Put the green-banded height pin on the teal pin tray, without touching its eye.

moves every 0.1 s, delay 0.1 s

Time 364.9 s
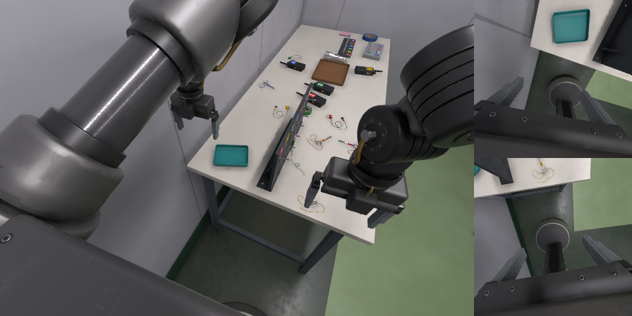C550 R549601299500600500593500464110e600499282 L470617375500600500593500464110e496516328

hold
Le496494500
Le490488501
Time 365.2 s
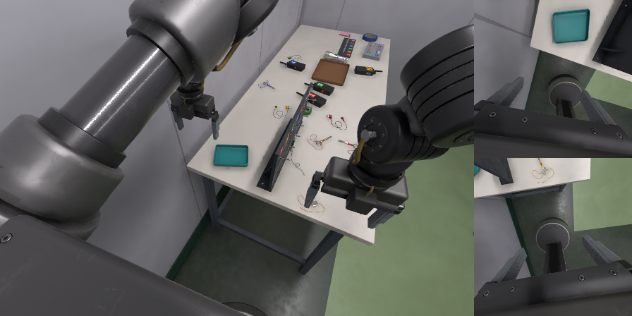C550 R549601299500600500593500464110e600499282 L470617375500600500593500464110e495515328

Le486483501
Le484482502
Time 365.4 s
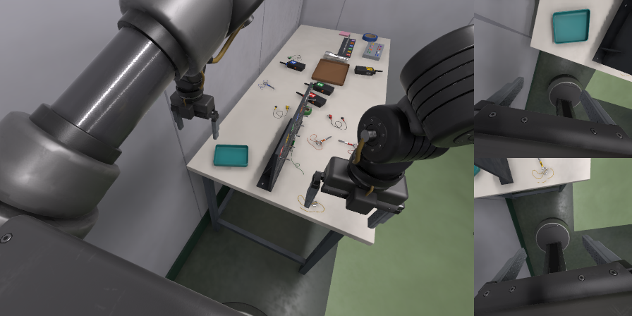C550 R549601299500600500593500464110e600499281 L470617375500600500593500464110e492512328

Le485484502
hold
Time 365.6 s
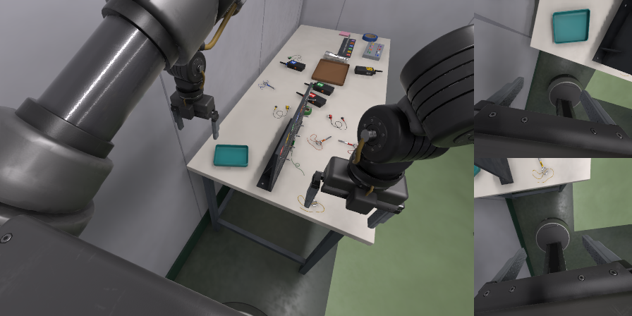C550 R549601300500600500593500464110e600499282 L470617375500600500593500464110e489508329

hold
hold
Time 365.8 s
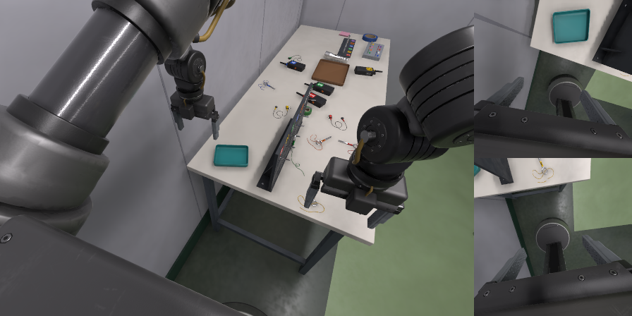C550 R549601299500600500593500464110e600499282 L470617375500600500593500464110e489508329

hold
B501500496
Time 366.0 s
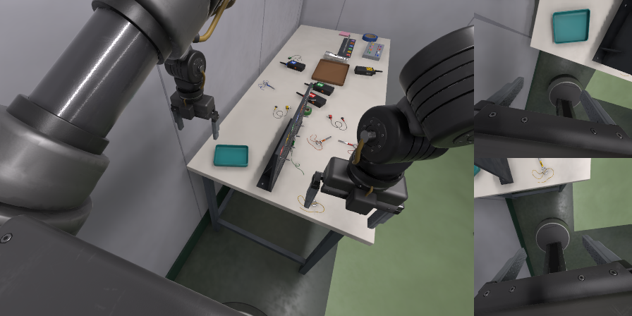C550 R549601299500600500593500464110e600499282 L470617375500600500593500464110e488508329

B503500488
B505500477
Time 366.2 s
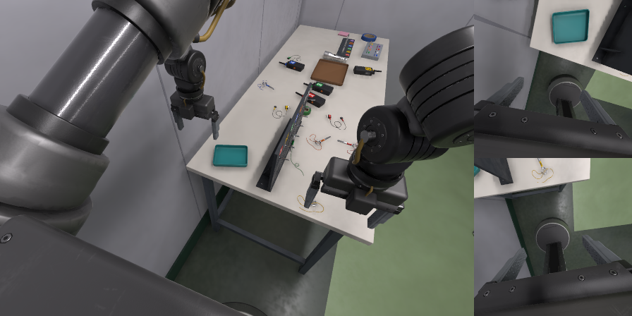C550 R550601300500600500593500464110e600499282 L470617375500600500593500464110e489508329

R502500500 L502500500 B507500467
L503500500 B510500458
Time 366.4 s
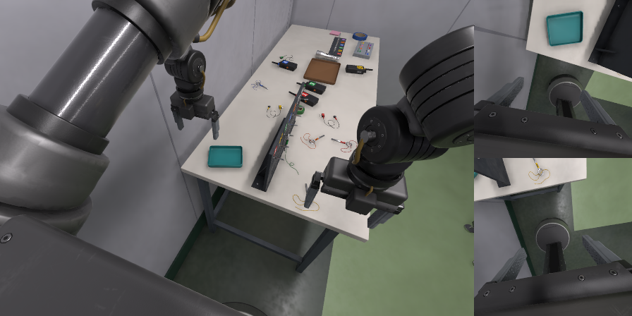C550 R550601299500600500593500464110e600499282 L470617375500600500593500464110e489508329

B512499449
L502500500 B513499442
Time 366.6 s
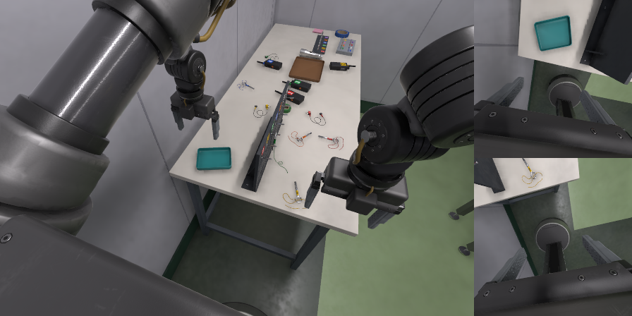C550 R550601299500600500593500464110e600499282 L470617375500600500593500464110e489508329

R501500499 B515499435
L501499500 B516499431
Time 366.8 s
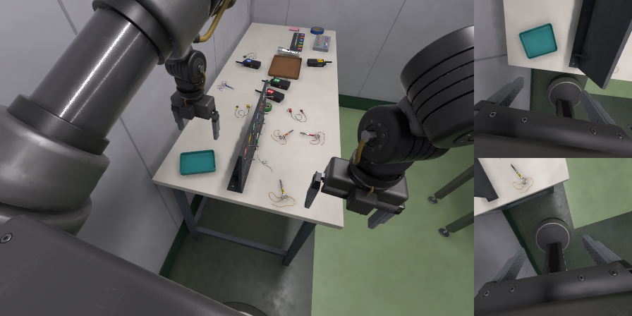C550 R550601299500600500593500464110e600499281 L470617375500600500593500464110e489508328

B517499427
B518499422
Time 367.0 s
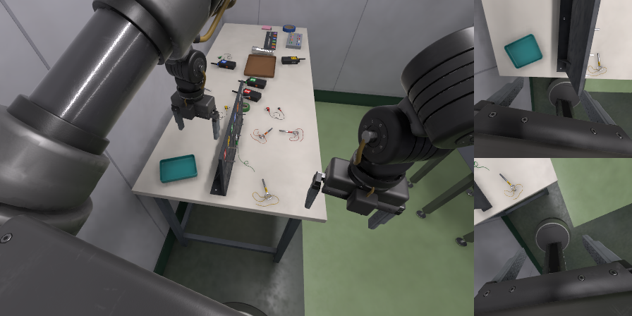C550 R550601299500600500593500464110e600499281 L470617375500600500593500464110e489508328

B519499419
B518498419
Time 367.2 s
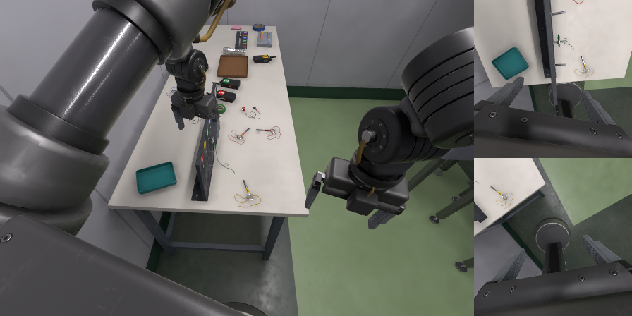C550 R550601299500600500593500464110e600499281 L470617375500600500593500464110e489508328

B518498421
B518499424
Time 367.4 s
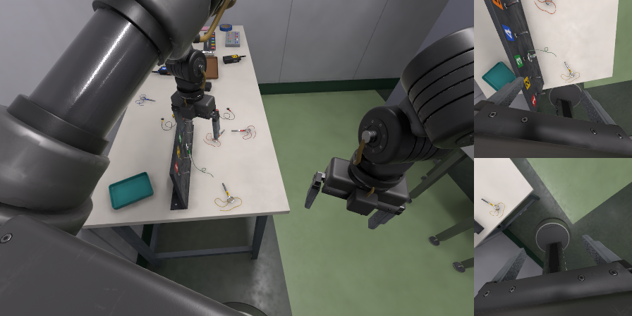C550 R550601299500600500593500464110e600499281 L470617375500600500593500464110e488508328

B517499427
B516499431
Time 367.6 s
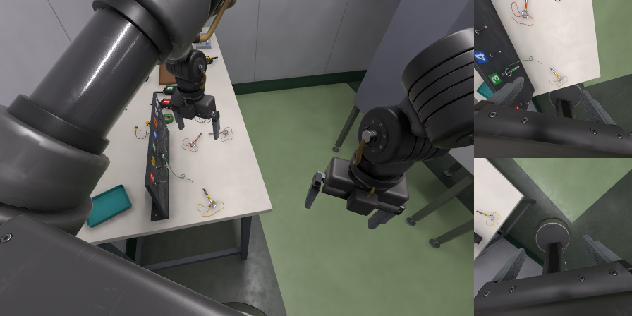C550 R550601299500600500593500464110e600499281 L470617375500600500593500464110e489508328

B515499437
B513499444
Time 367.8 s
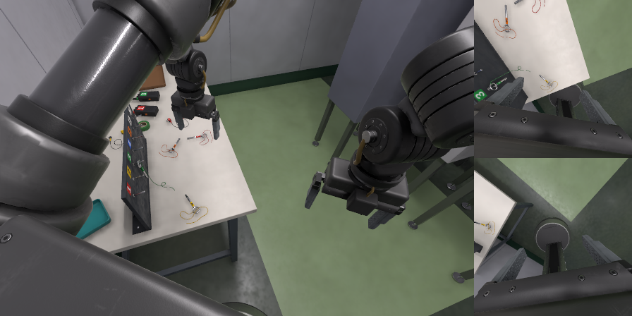C550 R550601299500600500593500464110e598499283 L470617375500600500593500464110e486508327

B511499452
B509499461
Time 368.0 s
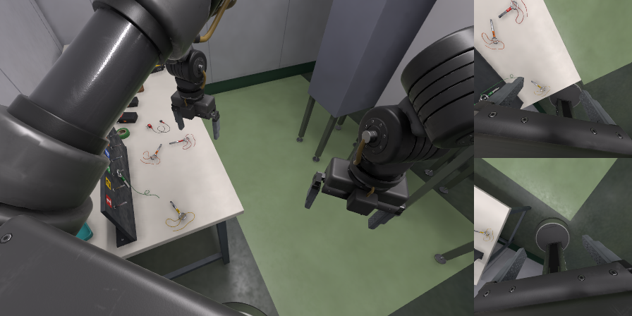C550 R550601299500600500593500464110e600499281 L470617375500600500593500464110e488508328

B506499471
R498500500 L498500499 B504499481
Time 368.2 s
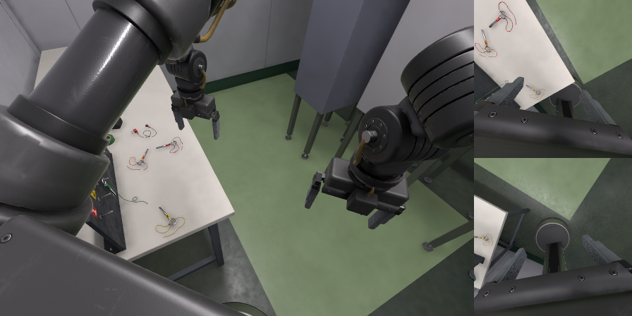C550 R550601299500600500593500464110e599499281 L470617375500600500593500464110e488508328

L497500499 B502499491
L497500499
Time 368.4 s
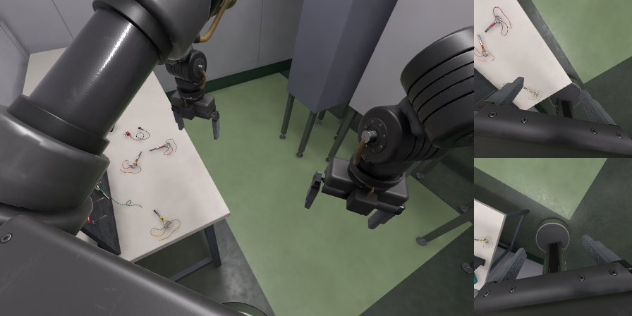C550 R549601299500600500593500464110e600499282 L470617375500600500593500464110e488508328

R498499500
hold
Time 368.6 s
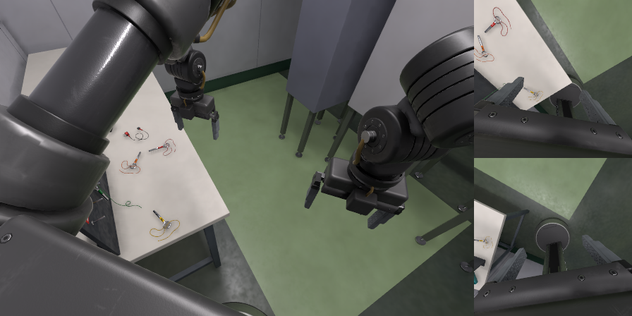C550 R549601299500600500593500464110e600499282 L470617375500600500593500464110e489508328

hold
hold
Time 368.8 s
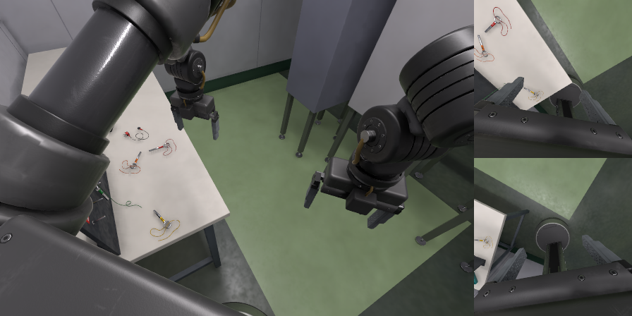C550 R549601299500600500593500464110e600499282 L470617375500600500593500464110e489508329

L497502499499500502500 B500500500
L492504499497501505500e508511501
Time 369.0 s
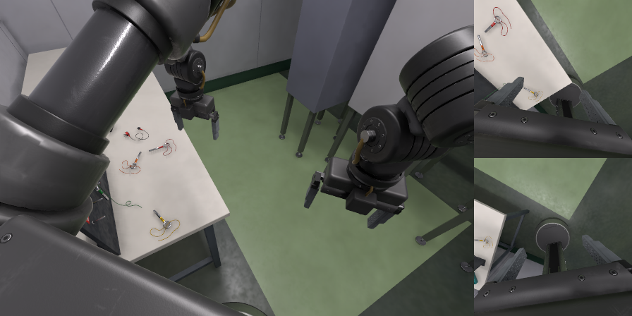C550 R549601299500600500593500464110e599499282 L469617375498600499593501464110e489508329

L485508497494502509500e513521503
L479513495491503514491e516530505
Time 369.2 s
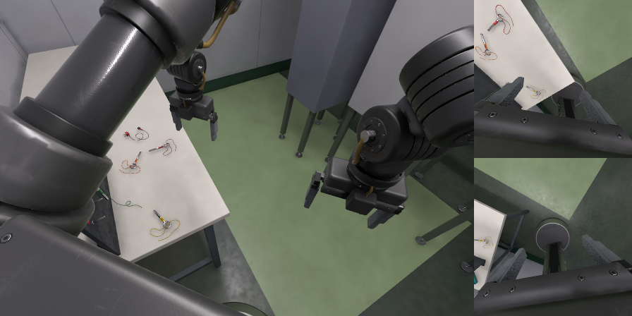C550 R549601299500600500593500464110e600499282 L465619374491599494592506462110e492512329

L472517493488504518500e516539507
L466519492485506521479e515550509
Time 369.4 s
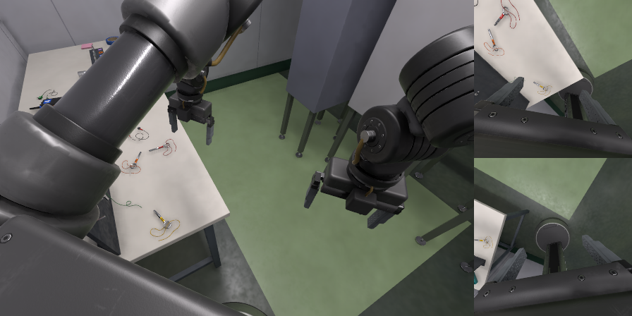C550 R549601299500600500593500464110e600499282 L461622373481597488590513459101e495520331

L463520491484507522500e511555510
L461521490483507522487e506555510
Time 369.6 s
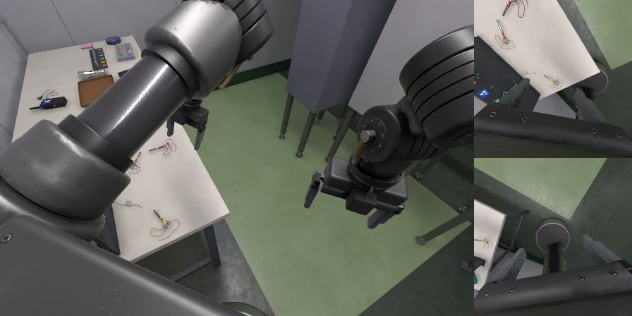C550 R549601299500600500593500464110e599499281 L451627371461589476584524451082e497531332

L460521489482507522500e499557510
L459521488481507521486e495558511
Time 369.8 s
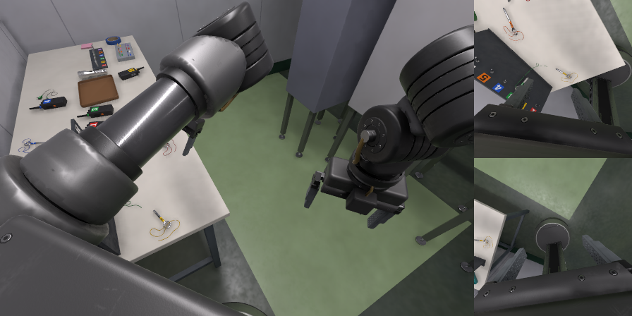C550 R549601299500600500593500464110e600499282 L443631369447578468577529444069e497542335

L458521487480508519500e489562507
L457522485479508518489e484566507
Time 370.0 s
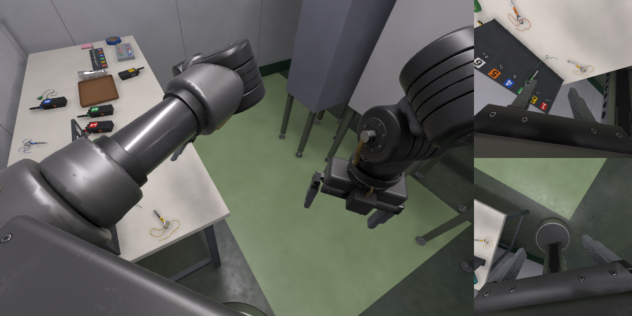C550 R549601299500600500593500464110e600499282 L434636366435565461570530435055e495555337

L456523483477508517500e476565506
L454524481475508517500e469560506
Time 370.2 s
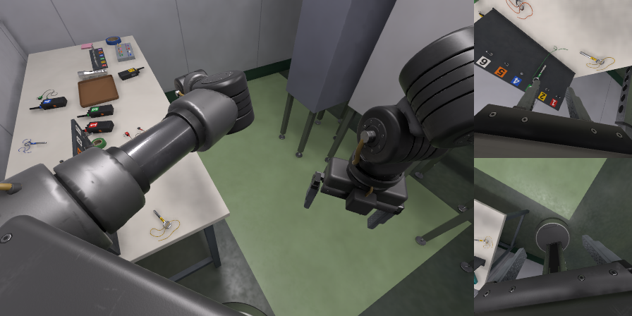C550 R549601299500600500593500464110e599499282 L428639364428554456564528429051e491568338

L453524480474507515500e464553505
L454524480474506512500e458548504
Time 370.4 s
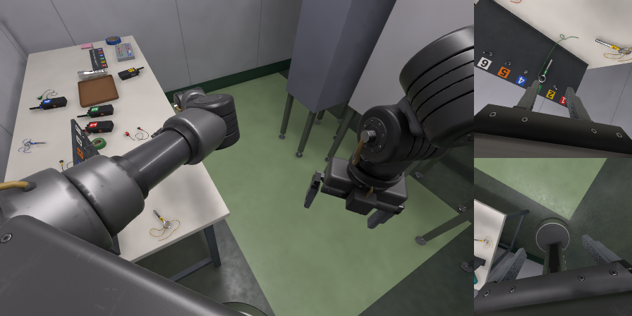C550 R549601299500600500593500464110e600499282 L416645359419533451556518419051e483579339

L459522481477505508500e457542503
L467518484481504506500e462533501
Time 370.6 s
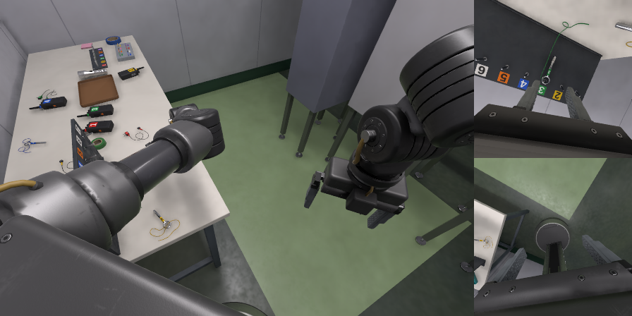C550 R549601299500600500593500464110e600499281 L408650355416520449553508415051e474588340

L478513488486502504500e474521500
L487508493492501502500e485512499
